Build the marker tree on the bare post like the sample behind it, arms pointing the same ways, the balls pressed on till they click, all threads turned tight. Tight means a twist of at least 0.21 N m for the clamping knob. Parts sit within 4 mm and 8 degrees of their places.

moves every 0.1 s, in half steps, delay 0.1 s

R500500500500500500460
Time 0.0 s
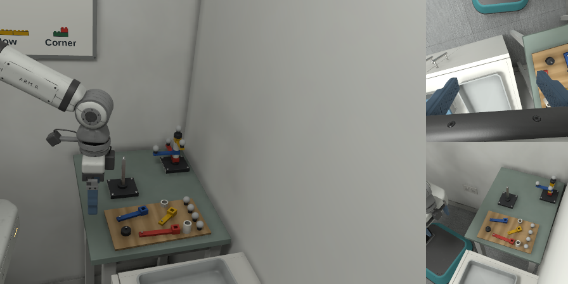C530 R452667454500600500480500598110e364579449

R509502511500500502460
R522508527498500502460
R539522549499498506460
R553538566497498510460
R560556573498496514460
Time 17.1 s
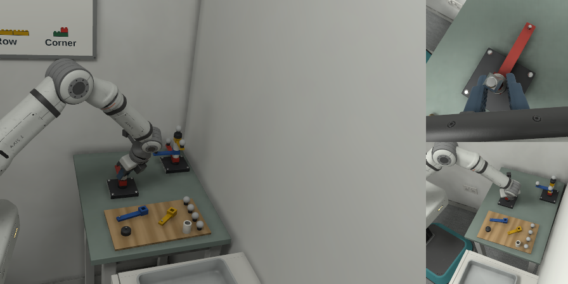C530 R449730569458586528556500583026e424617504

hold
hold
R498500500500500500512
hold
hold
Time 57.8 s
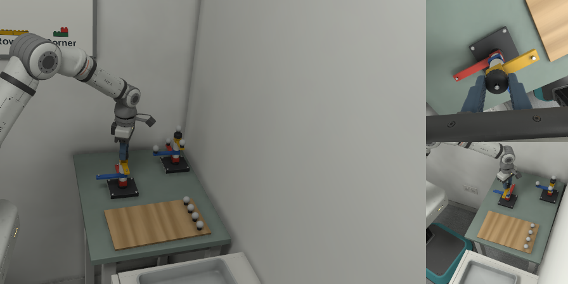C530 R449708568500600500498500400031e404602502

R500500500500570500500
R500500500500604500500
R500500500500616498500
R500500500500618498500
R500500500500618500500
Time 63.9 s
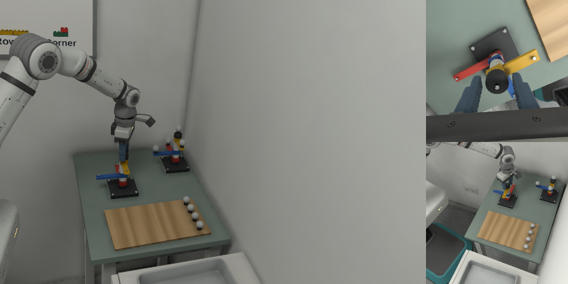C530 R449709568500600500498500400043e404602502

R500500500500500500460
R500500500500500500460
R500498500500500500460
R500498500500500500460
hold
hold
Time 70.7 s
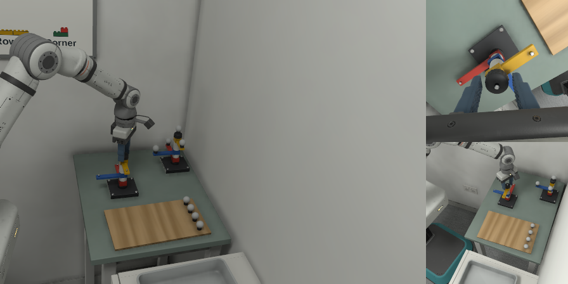C530 R449709568500600500491500400043e404602502

hold
hold
R500500500500500500460
R500500500500500500460
R500500500500500500460
hold
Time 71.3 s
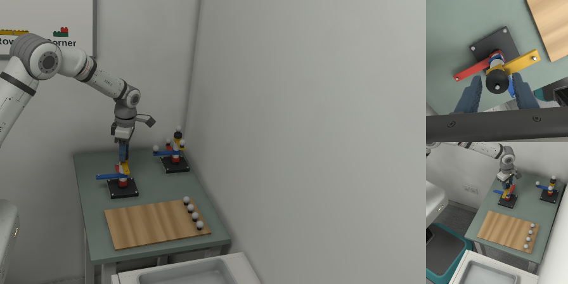C530 R449709568500600500498500400038e404603502

R500500500500500500466
hold
R500500500500526500500
R500500500500570500500
R500500500500604500500
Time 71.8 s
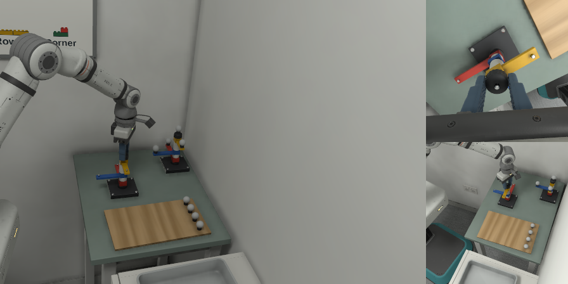C530 R449709568500600500486500401031e404603502

R500500500500616500500
R500500500500618498500
R500500500500618498500
R500500500500618500500
R500500500500620500500
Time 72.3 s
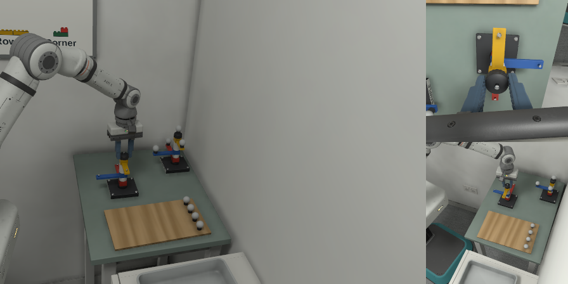C530 R449709568500600500408500461031e404603502

R500500500500620498500
R500498500500618498500
R500498500500618498500
R500498500500618498500
R500498500500618498500
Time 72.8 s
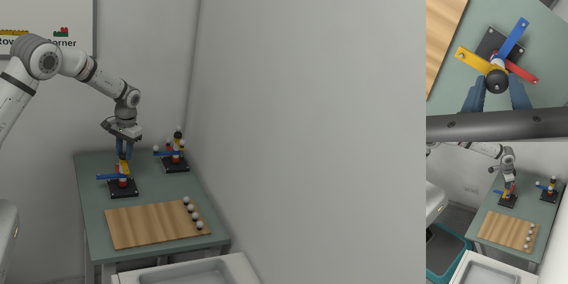C530 R449709568500600500420500561031e404603502

R498498500500618498500
R498498500498618498500
R498498500498618500500
R498498500500618500500
R498498500500618500500
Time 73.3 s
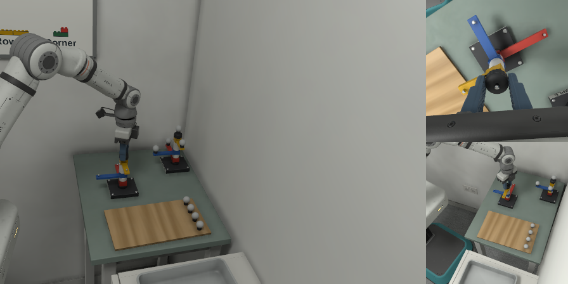C530 R449709568500600500512500599031e404603502

R498498500500620500500
R498498500500620500500
R498498500500618500500
R498498500498618500500
R498498500498618500500
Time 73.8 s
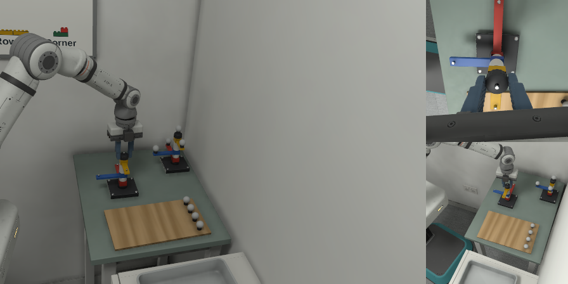C530 R449709568500600500592500539031e404602502

R500498500500618500500
R500498500500594500500
R500498500500550500500
hold
hold
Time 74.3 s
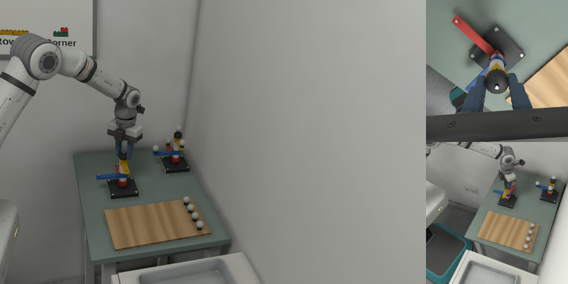C530 R449709568500600500594500466031e404603502

hold
R500498500500500500512
hold
hold
hold
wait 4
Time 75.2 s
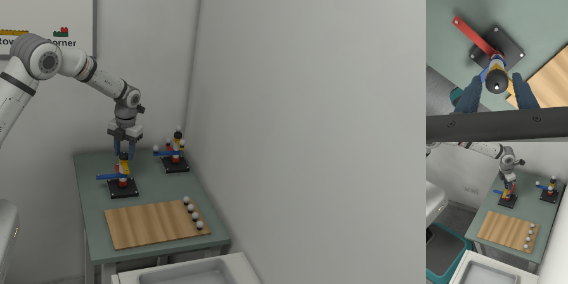C530 R449709568500600500594500466043e404603502

R498500500500474500500
R498500500500430500500
R500500500500396500500
R500500500500384500500
R500500500500382500500
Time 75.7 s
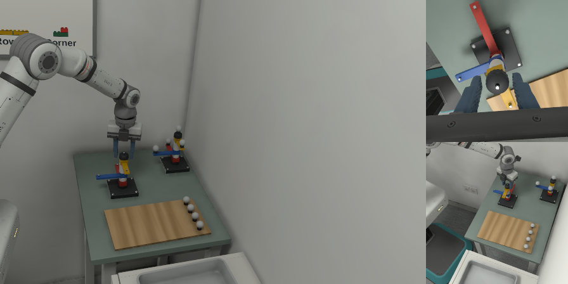C530 R449709568500600500599500517043e404603502

R500500500500382500500
R500500500500382502500
R500500500500382502500
R500500500500382500500
R500498498500382500500
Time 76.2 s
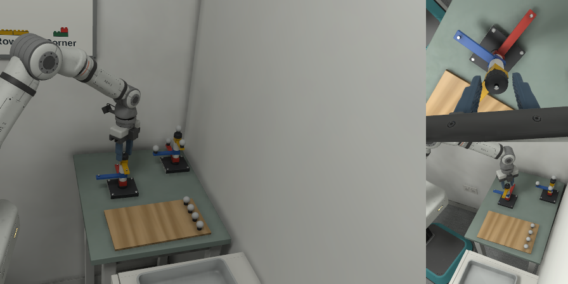C530 R449709568500600500534500594043e404603502

R500498498500382500500
R500500500500382500500
R500500500500382500500
R500500500500382500500
R500500500500382500500
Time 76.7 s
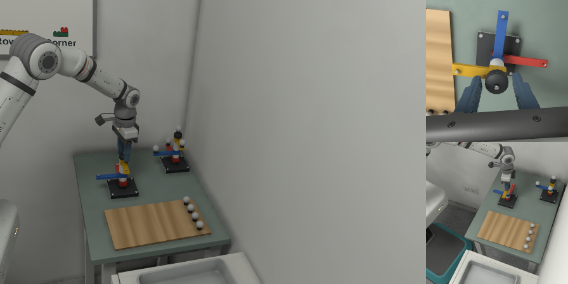C530 R449709568500600500436500577043e404602502

R500500500500382500500
R500500500498380500500
R500500500498380500500
R500500500500382500500
R500500500500382502500
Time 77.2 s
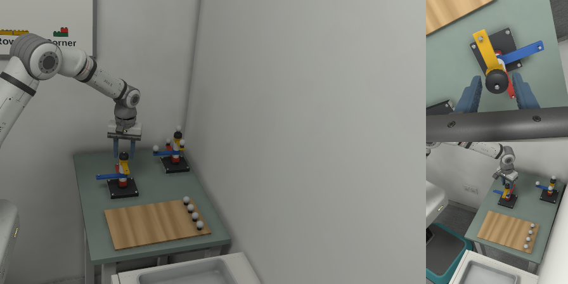C530 R449709568500600500402500482043e404603502

R500498500500382502500
R500500500500382500500
R498500498500382500500
R498500498500382500500
R500500500500408500500
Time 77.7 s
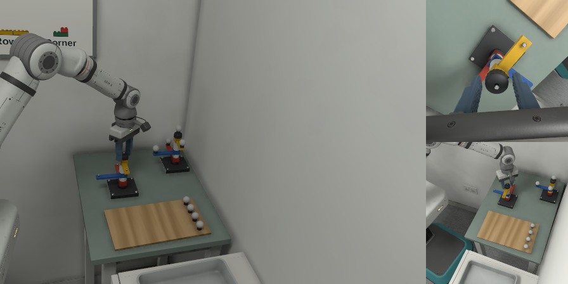C530 R449709568500600500466500406043e404603502

R500500500500452500500
hold
R500498500500498500500
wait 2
R500500500500500500460
R500500500500500500460
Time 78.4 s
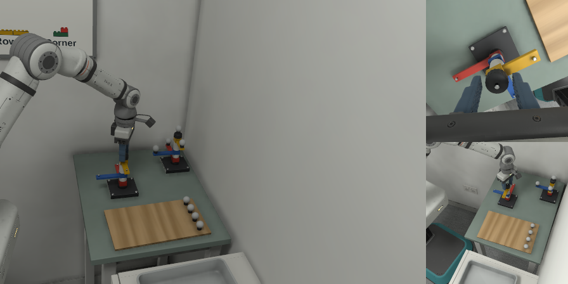C530 R449709568500600500498500400043e404603502

R500500500500500500460
R500500500500500500466
hold
hold
R500500500500526500500
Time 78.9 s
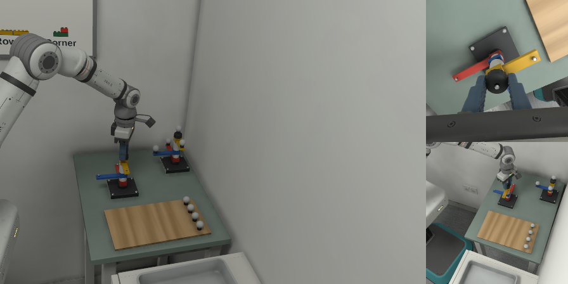C530 R449709568500600500498500400030e404603502

R500500500500570500500
R500500500500602500500
R500500500500614500500
R500500500500616498500
R500500500500618498500
